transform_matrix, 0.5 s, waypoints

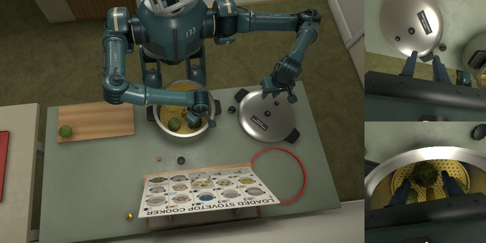R 392 61 909, 0 -1 -100, 70 -72 1, 68. L 361 359 1024, 0 0 -100, 1 -100 0, 34. Base. Camera 767 -54 1962, -33 5 -94, 12 99 1
right matrix: 0.716 0.698 -0.001 0.392 0.698 -0.716 -0.015 0.061 -0.011 0.010 -1.000 0.909; gripper: 0.068
left matrix: 1.000 0.012 0.001 0.361 0.012 -1.000 0.001 0.359 0.001 -0.001 -1.000 1.024; gripper: 0.034
base: 0.000 0.000 0.000

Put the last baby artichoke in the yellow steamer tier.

right matrix: 0.742 0.671 0.001 0.389 0.671 -0.741 -0.013 0.028 -0.007 0.010 -1.000 1.007
